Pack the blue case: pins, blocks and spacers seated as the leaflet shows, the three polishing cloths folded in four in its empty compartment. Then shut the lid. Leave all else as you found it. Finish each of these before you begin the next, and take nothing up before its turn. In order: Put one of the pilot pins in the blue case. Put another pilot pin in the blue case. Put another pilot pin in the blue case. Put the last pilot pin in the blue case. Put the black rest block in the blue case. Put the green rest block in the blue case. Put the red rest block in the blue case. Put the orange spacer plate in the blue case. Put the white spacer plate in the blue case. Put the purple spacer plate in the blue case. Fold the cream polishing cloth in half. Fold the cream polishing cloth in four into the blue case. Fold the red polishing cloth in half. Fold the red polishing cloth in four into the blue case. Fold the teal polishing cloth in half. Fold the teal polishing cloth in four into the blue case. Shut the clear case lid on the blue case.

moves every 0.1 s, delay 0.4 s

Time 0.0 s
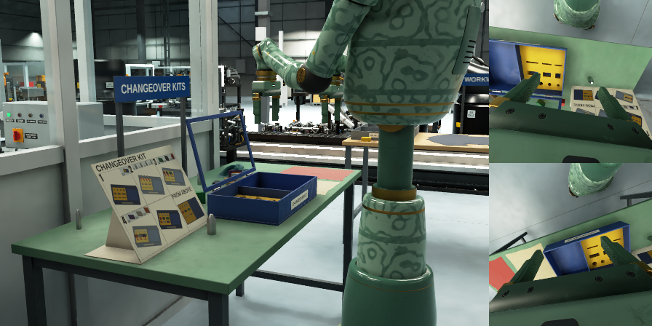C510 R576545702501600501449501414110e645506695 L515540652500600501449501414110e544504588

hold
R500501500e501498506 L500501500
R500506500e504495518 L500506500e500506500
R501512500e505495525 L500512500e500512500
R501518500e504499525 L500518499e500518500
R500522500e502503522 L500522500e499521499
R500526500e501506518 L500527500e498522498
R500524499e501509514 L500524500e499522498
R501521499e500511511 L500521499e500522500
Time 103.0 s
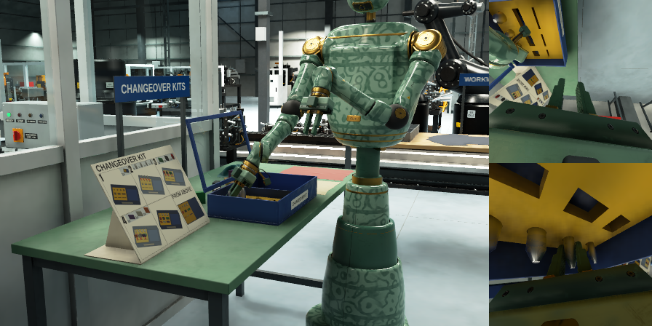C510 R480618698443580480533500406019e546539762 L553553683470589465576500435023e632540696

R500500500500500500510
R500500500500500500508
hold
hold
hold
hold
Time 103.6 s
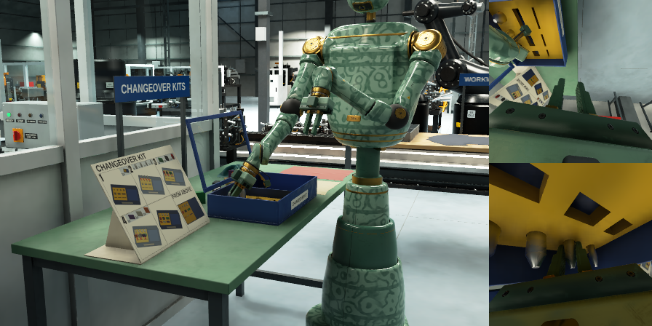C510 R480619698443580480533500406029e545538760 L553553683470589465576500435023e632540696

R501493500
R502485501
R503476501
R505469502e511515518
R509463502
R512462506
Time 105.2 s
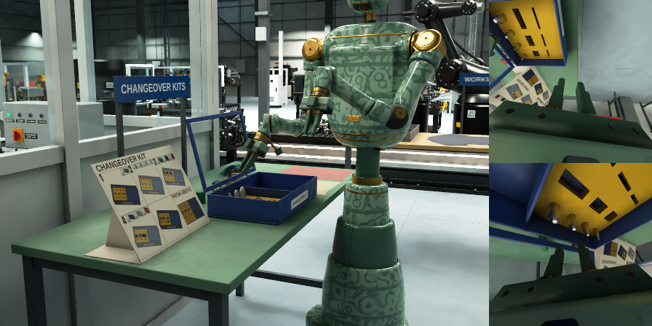C510 R494594719448582475542499409027e565554788 L553553683470589465576500435023e632540696

R518500541502496498500
R518500540502496498500
R519501540501496498500
R520501540501497498500
R521501540501498498500e515484541
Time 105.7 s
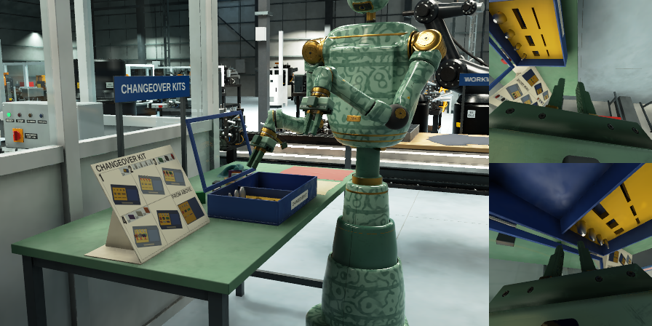C510 R503593741454585473550500413027e573556809 L553553683470589465576500435023e632540696

R521502539501498498500
R522503538
R523503537501499499500
R521503538501500499500
R518503539
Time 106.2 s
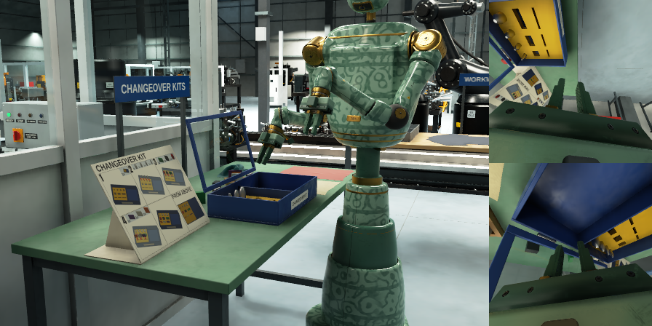C510 R514593762459587472555500417027e582550831 L553553683470589465576500435023e632540696

R507504541500501500500
R496505541
R484505539500502501500
R476504536499502501500
R470503531499501501500
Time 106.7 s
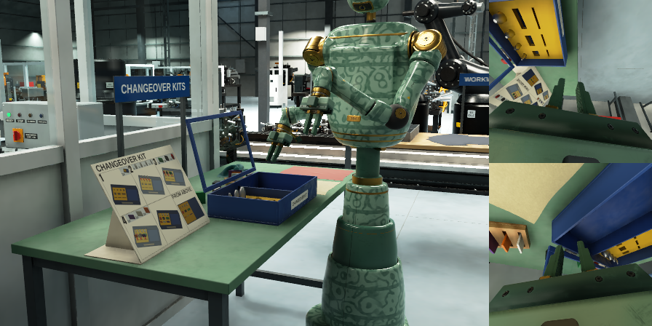C510 R524595783460588473556500417027e592536850 L553553683470589465576500435023e632540696

R467503528499501502500
R465503526
R463503524500501502500
R462502522500501502500
R461502521499501502500
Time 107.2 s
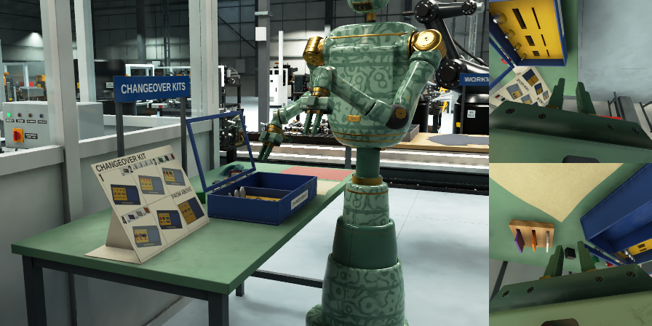C510 R513597802458587473554499416027e586524863 L553553683470589465576500435023e632540696

R461502519
R460502516499499502500
R459502511499496502500
R459502505500493501500
R462501494500489500500
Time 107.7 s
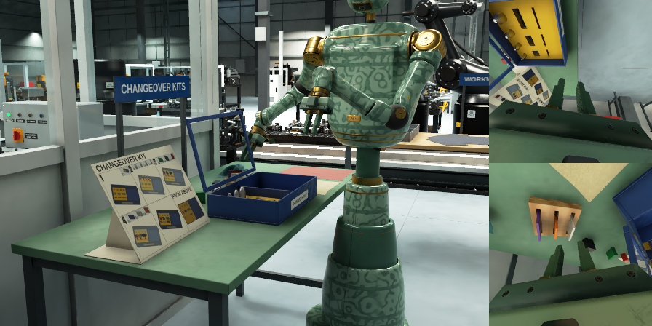C510 R492599814455585472553500415027e570519867 L553553683470589465576500435023e632540696

R467500484500486500500e438471482
R475498476501485501500e455485480
R484497470501484500500e475501482
R494498465501483499500
R499498461501482499500
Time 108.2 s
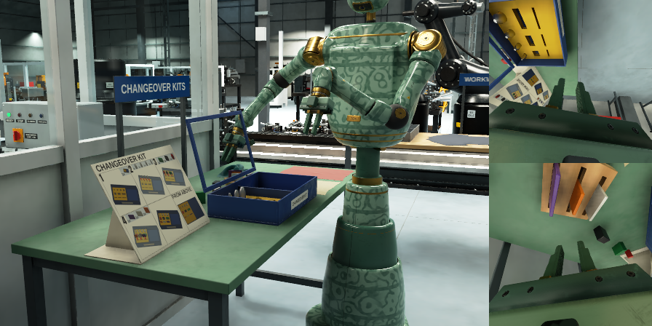C510 R473600816457584466561499421027e543508865 L553553683470589465576500435023e632540696

R500500460501482499500
R500502460501483499500
R500507460501483500500
R501511462501483500500
R501517468501486499500
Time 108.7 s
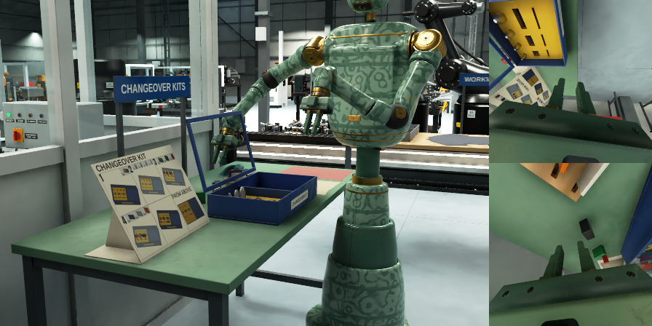C510 R465599797471584455584500446027e528508856 L553553683470589465576500435023e632540696

R500521476501490500500
R501521485500494500500
R501517494
R501509499
hold
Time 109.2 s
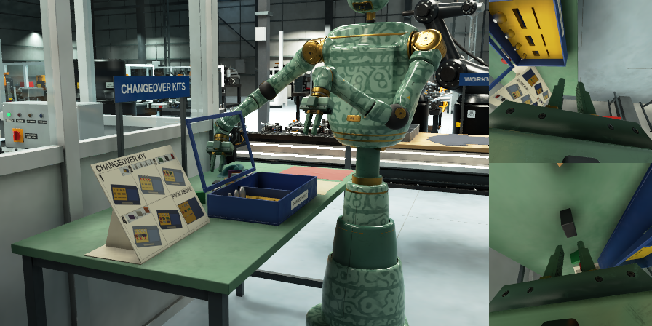C510 R465604779485586451595500470027e525521842 L553553683470589465576500435023e632540696

hold
R500500500
R500500500
R500501501501500500519
R499501503501501500500
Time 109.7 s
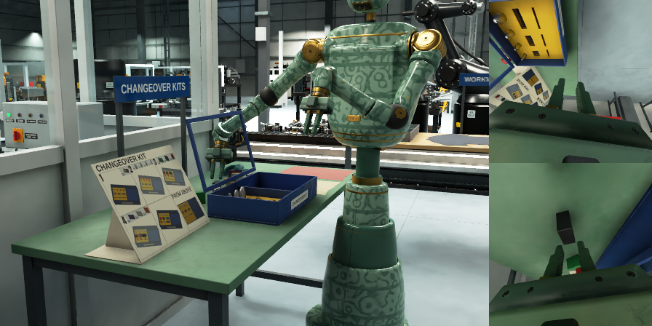C510 R465611775488586450597500475027e525528834 L553553683470589465576500435023e632540696

R499504503501502500500
R499507501
R500510500
R500511500
R500511500
R500510500
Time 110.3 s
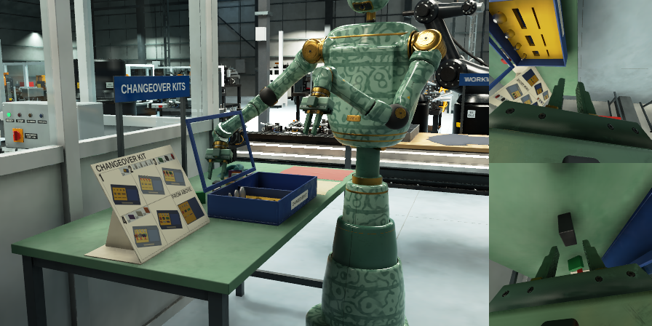C510 R465612776487586451597500474046e525528834 L553553683470589465576500435023e632540696

R501509500
R500507500
R500504500
hold
hold
